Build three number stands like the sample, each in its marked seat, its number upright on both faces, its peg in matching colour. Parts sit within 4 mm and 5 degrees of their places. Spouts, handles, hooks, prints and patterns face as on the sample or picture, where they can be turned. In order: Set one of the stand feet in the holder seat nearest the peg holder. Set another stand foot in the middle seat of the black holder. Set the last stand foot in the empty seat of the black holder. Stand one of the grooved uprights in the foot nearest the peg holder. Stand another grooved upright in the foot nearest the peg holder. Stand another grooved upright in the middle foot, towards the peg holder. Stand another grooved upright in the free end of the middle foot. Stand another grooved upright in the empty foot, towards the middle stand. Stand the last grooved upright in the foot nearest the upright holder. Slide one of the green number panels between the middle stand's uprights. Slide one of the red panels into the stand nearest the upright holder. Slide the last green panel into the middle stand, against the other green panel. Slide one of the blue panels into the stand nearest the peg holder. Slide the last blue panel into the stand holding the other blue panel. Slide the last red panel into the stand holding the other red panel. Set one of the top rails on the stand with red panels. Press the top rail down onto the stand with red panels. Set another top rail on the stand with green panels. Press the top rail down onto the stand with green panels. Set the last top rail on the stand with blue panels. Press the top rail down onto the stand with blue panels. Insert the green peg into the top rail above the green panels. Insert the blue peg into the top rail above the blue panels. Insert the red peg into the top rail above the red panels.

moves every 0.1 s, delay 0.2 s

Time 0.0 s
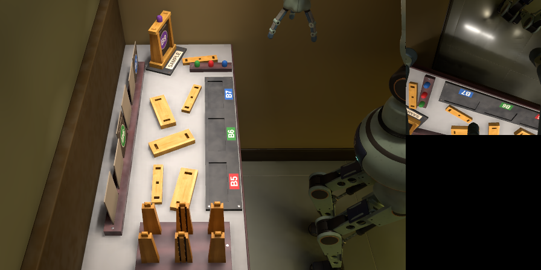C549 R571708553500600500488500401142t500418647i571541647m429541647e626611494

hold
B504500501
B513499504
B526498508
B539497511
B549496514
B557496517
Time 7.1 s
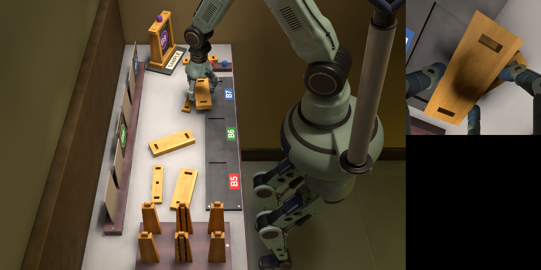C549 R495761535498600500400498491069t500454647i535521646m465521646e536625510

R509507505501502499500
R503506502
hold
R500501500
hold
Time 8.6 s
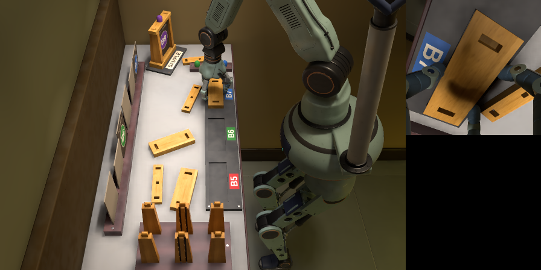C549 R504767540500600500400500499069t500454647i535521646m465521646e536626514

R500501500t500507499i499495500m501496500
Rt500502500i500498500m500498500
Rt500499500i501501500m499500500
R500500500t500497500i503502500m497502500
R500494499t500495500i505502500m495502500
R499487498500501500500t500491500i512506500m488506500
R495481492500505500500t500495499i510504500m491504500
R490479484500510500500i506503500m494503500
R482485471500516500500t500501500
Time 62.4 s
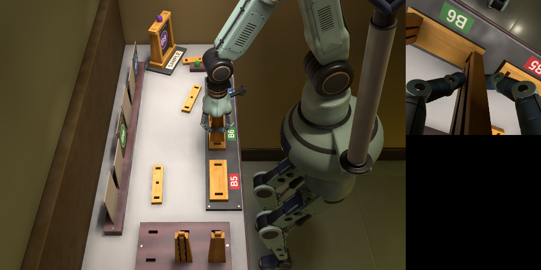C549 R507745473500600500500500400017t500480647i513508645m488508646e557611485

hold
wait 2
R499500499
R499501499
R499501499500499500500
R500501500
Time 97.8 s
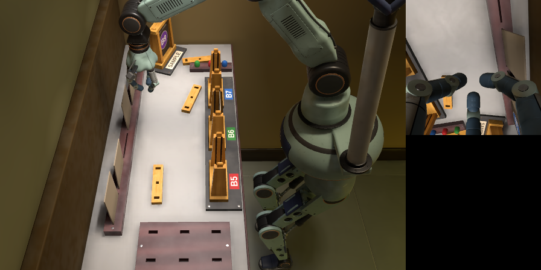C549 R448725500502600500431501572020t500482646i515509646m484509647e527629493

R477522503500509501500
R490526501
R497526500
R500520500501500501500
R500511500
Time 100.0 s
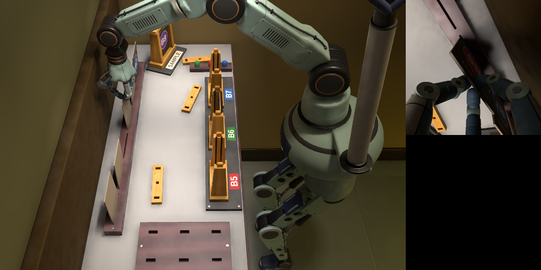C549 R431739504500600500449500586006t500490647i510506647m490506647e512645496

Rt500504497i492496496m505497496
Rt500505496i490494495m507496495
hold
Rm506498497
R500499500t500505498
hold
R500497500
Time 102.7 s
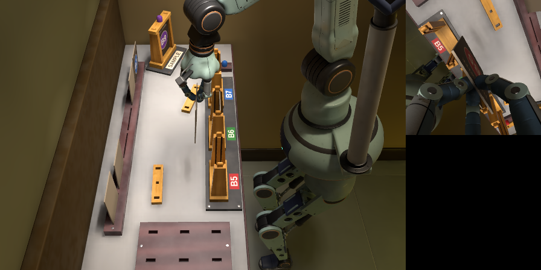C549 R496691450493600500449496586001t500492646i509505647m493503646e574607489

R520506483499500500500
R509507491
R503506496
R501504499
hold
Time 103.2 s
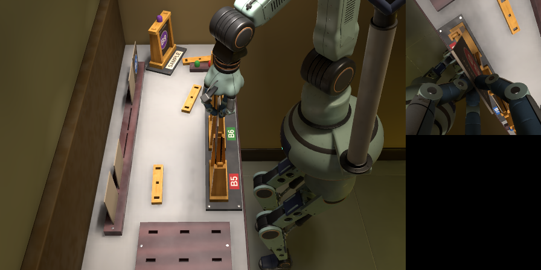C549 R508693440492600500450496586001t500492646i510505647m493503646e579607492

hold
hold
R498496500499498499500
R497494500498497498500
hold
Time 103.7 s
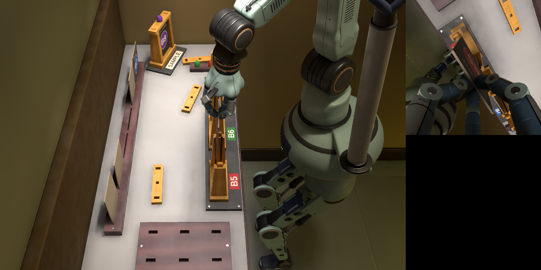C549 R508694440492600500450496586001t500492646i510505647m493503646e578607492

R500501500
hold
R500501500
hold
Ri490493495m505498498
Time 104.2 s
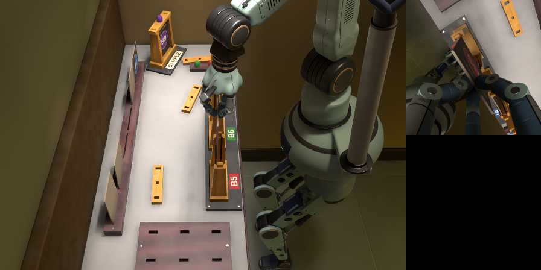C549 R507693440494600498448499585001t500492646i510505647m493503646e578607491

hold
hold
R500501500499500500500
R501501500499499499500
R501502500
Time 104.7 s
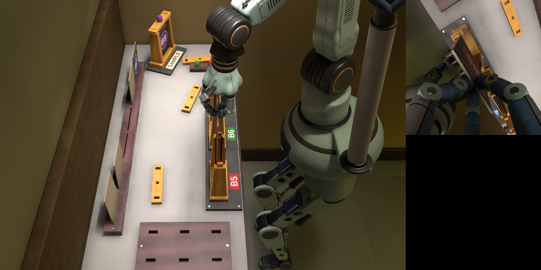C549 R507693440494600498448499585001t500492646i509505648m493503646e578607491

R500504500
R500507500
R500509500
R500509499
R500509500
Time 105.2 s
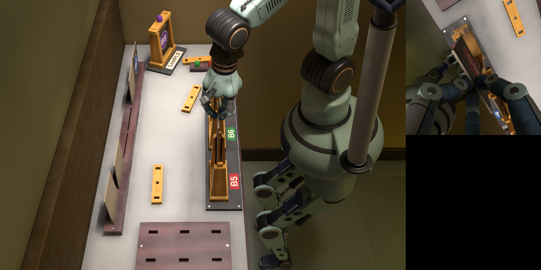C549 R507695440495600497447500585001t500492646i509505648m493503646e578607491

R500508500
hold
R500502500
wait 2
R500500500
R500498500
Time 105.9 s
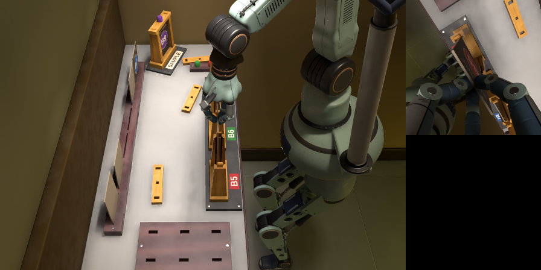C549 R507699440495600497447500585001t500492646i509505647m493503646e577607490

R500496500
R500495500
hold
hold
hold
hold
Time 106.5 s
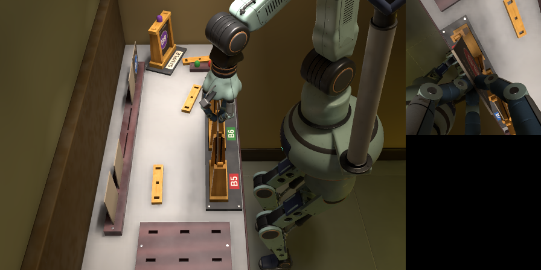C549 R507697440495600497447500585001t500492646i509505648m493503646e577607491

R500500500500500501500
R500501500
R500501500500499501500
R500502500
R500503500
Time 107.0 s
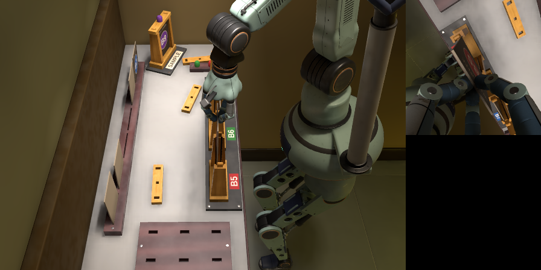C549 R507698440494600497447499585001t500492646i509505648m493503646e577607491

R500504500
R500504500
R500503500
Rt499504498i490494494m505500498
hold
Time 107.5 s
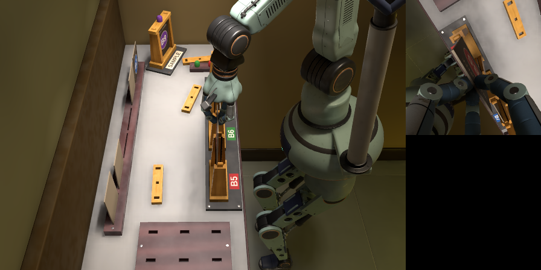C549 R507699440494600497446499584001t500492646i509505648m493503646e577607491

hold
R500506500
R500514500
R500526500
R499536500
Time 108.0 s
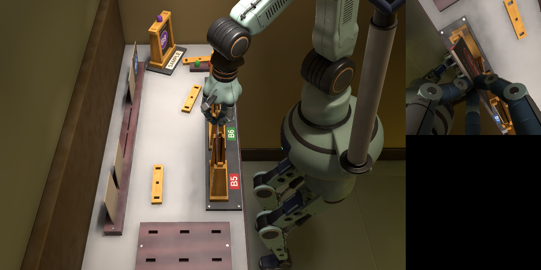C549 R507701440494600497446499584001t500492646i509505647m493503647e577607490

R500543500
R500545500
R500543500
R500537500
R500527501
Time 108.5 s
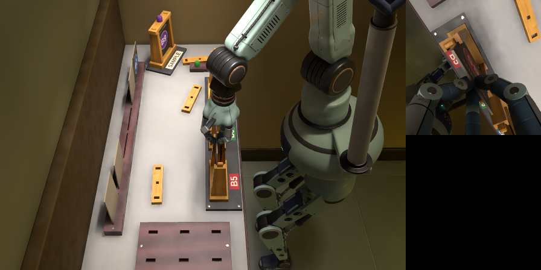C549 R507722440494600497446499584001t500492646i509505647m493503647e569608485

R500517501
R501509500
hold
R500500500
hold
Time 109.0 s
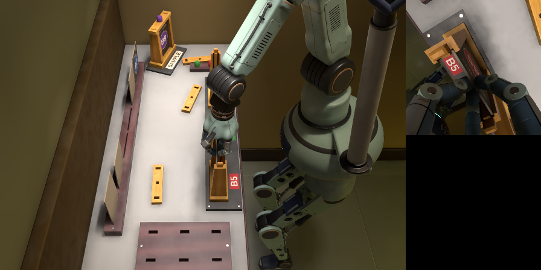C549 R507733440494600497446499584001t500492646i509505647m493503647e561610480

Rt499503498i492496495m504499498
R499499500t500501500i497498499m501500500
Rt500499500i501500500m499501500
R499499500t500497500i503501500m497502500
R500497500t500495500i504502500m496503500
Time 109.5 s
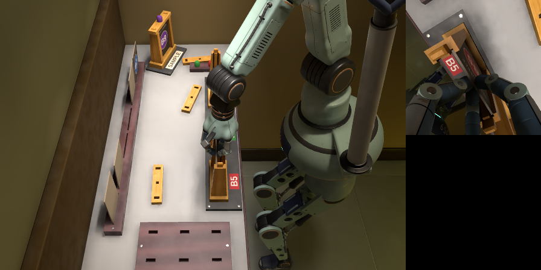C549 R507733440494600497446499584003t500491647i510505648m493503647e561610480

R500492500t500490500i507505499m491506500
R500488500t500493500i504503499m494505500
R497483500m496503500
R493481500
R481486501
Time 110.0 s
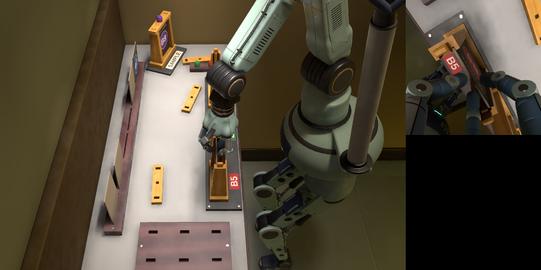C549 R507729440493600497446499584020t500482647i516509647m485508647e563610481

R468494501501501499500
R454498501501501498500
R445500501
R440500502500501499500
R440500502501501499500
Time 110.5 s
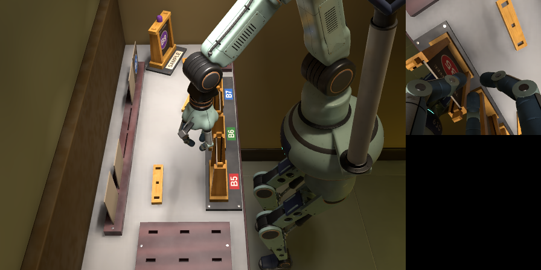C549 R490724440495600498447499585021t500482647i516509647m484509647e558612479

R439501502
R439501502501501499500
R441500502
R440501502500501500500
R445503502500501500500
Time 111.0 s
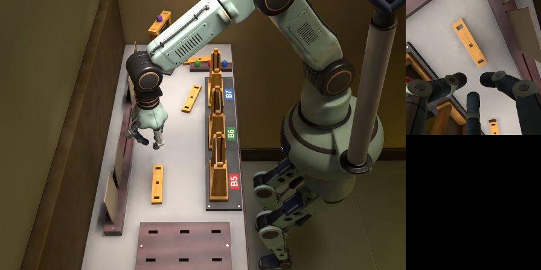C549 R458724441499600499448500586021t500482647i516509647m484509647e535624473

R454507502
R469516501501500500500
R482524500
R492527500
R498525500
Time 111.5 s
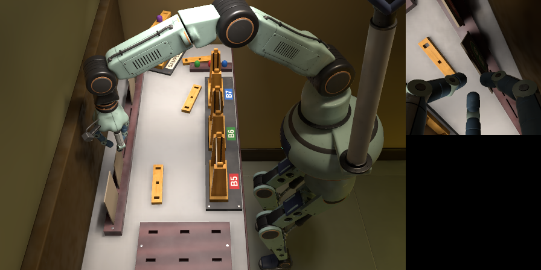C549 R434729443501600500449500586021t500482647i516509647m484509647e515644469

R500518500
R500510500
hold
hold
hold
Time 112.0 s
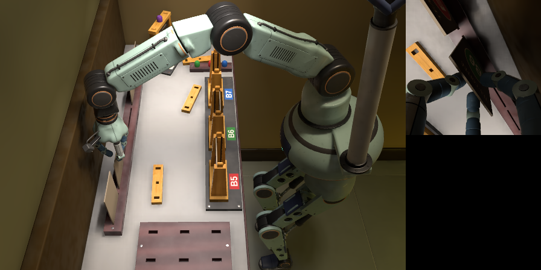C549 R433739442500600500449500586021t500482647i516509647m484509647e512649468

R502500501
R503500503
R503500503
R501500501
hold
hold
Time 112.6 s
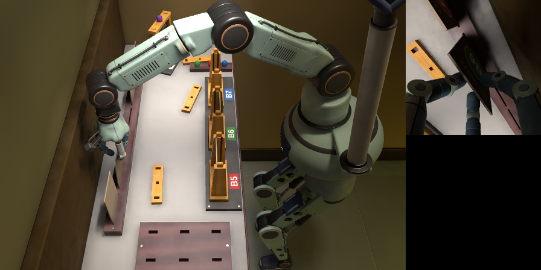C549 R434739443500600500449500586021t500482647i516509647m484509647e513648469

Rt500505500i495498500m505498500
hold
Rt500505500i495497500m505497500
Rt500505500i495497500m505497500
Rt500505500i495497500m505497500
Rt500505500i495497500m505497500
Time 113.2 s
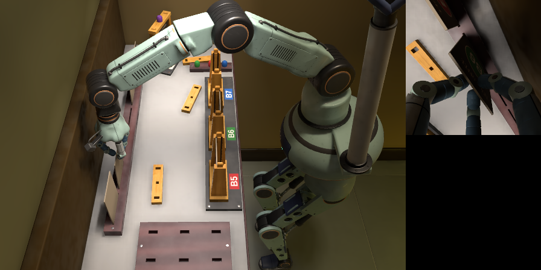C549 R434739443500600500449500586011t500487647i512507647m488507647e513648469

Rt500506499i499500499m501500499
Rt500502499i496498498m503499498
Rt500504497i492495495m507497496
R500500500t500505497i490493495m508495496
Ri490494495
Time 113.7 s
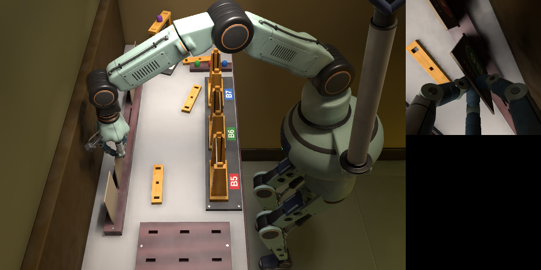C549 R434739443500600500449500586003t500492647i510506648m492504647e513648469

R500499500
Rm507498497
R500498500
R500496500
R500492500
R501483501
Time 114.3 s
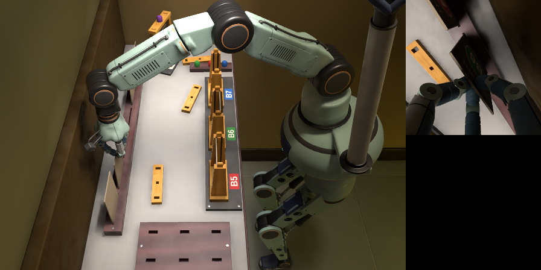C549 R434739443500600500449500586001t500492647i509505648m493503646e513648469

R503470502
R511460507
R522454514500501500500
R534452522500501501500
R545450528500500501500
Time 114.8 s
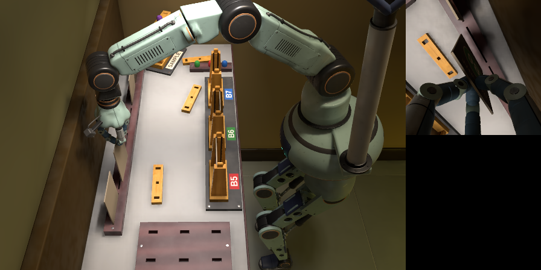C549 R437724445499600500449500586001t500492646i509506648m493503647e517642470

R551451532
R553452534500500500500
R554458534500500501500
R555468534i491493494m507498496
R554480534501500500500
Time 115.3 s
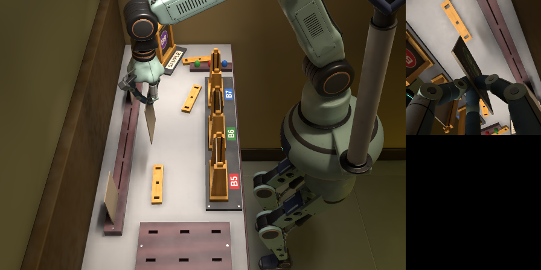C549 R462698461497600499449499586001t500492646i509506648m493503647e543618481

R554491534501500500500
R552498533500501500500
R552499533500501500500
R547500530501500500500
R540502524501500500500
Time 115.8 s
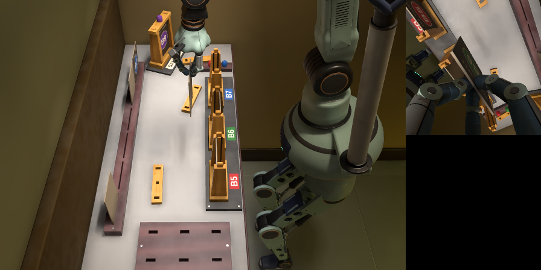C549 R491691480494600499450498587001t500492646i509505647m494503646e576607489

R528505518500500500500
R515507510
R506507504
R502505502
hold
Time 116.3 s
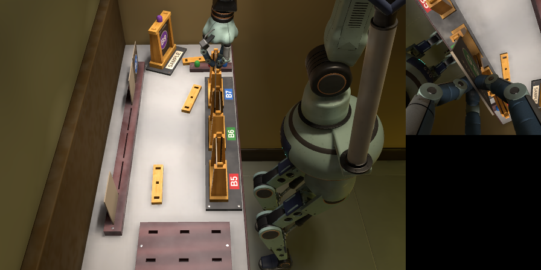C549 R507693490493600499450497586001t500492646i509505647m494503646e595606489

R500501500
hold
hold
hold
hold
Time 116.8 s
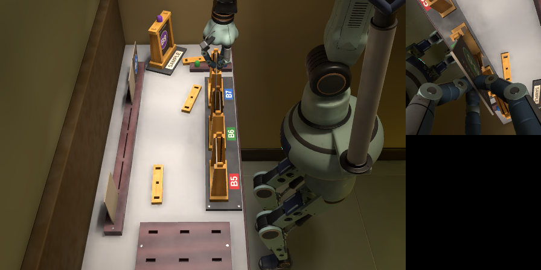C549 R507694490493600500450497586001t500492646i509505647m494503646e595606489

R499501501500499500500
R499502501500498499500
R499502500
R500504500
R500507500
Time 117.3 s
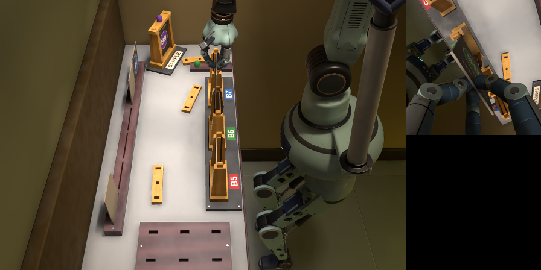C549 R507694490494600499448497586001t500492646i509505647m494503646e594606488

R500509500
R500509500
R500509500
R500508500
R500505500
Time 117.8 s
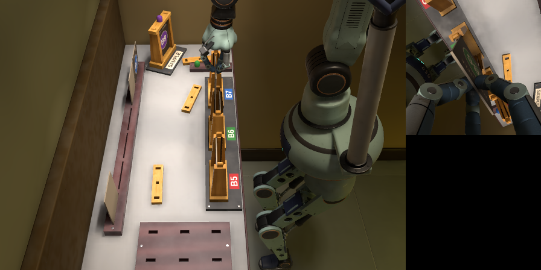C549 R506698490494600500448497586001t500492646i509505647m494503646e592606489

hold
hold
hold
R500505500
R500513500
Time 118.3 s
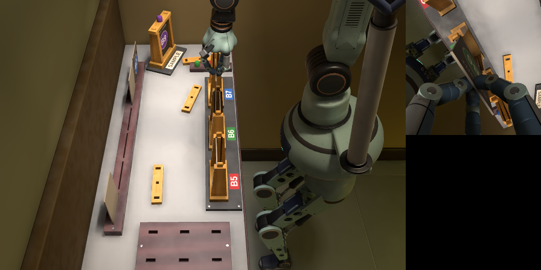C549 R507700490494600500448497586001t500492646i509505647m494503646e592606489

R500525500
R500534500500499501500
R500538499
R501540499500500500500
R501539500
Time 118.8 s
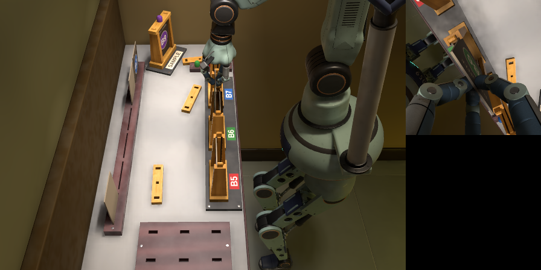C549 R506712490494600499448497585001t500492646i509505647m494503646e587606489

R500534500
R500524500m506499497
R500516500
R500508500
hold
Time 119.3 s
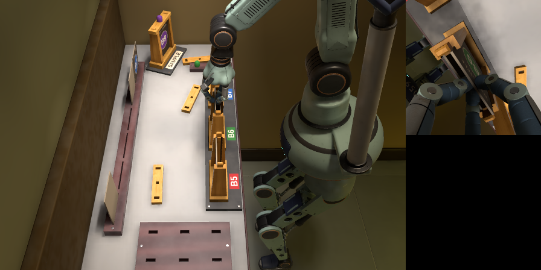C549 R507730490494600499448497585001t500492646i509505647m493503646e574607489

R501500500
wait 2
Rt500502499i496497498m503499499
R499500500t500499500i501500500m499500500
R498499500t500497500i502501500m498501500
R498498500t500496500i503502500m496502500
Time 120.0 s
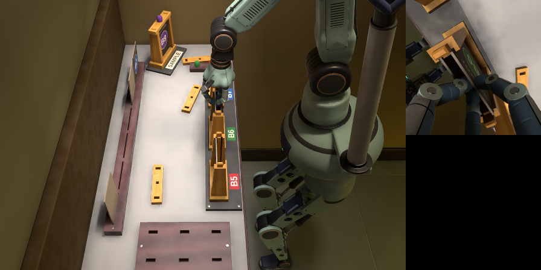C549 R507731490494600499448497585001t500492647i510505648m493503646e573607489

R499494500t500491500i507504499m492506500
R500488500i505503499m492506500
R498483502t500496500i503502499m495504500
R494480504t500499500
R483484510
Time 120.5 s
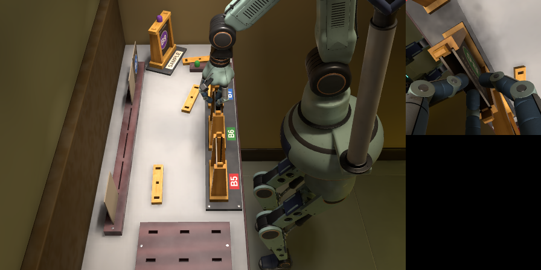C549 R506729490494600499448497585018t500483647i515509647m486507646e574607489

R469492517500500499500
R457499525
R449501531500501499500
R446500533501501499500
R444500534501500499500
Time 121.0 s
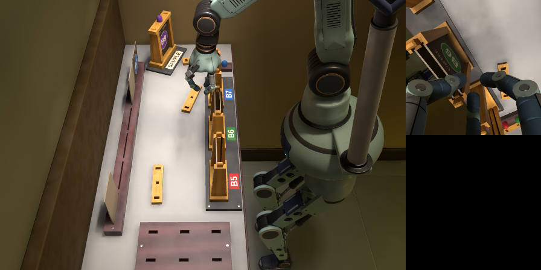C549 R494722497495600499448498585020t500482647i516509647m484509646e567608490

R443500534501500499500
R444501534
R443501535500500500500
R444500534500500499500
R446502532
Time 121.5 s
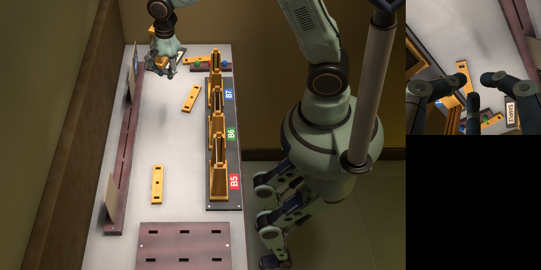C549 R464722516498600500449499586021t500482647i516509647m484509646e540619497

R449506530501501500500
R459514525
R472524517501500500500
R484530509i499500500
R493531503
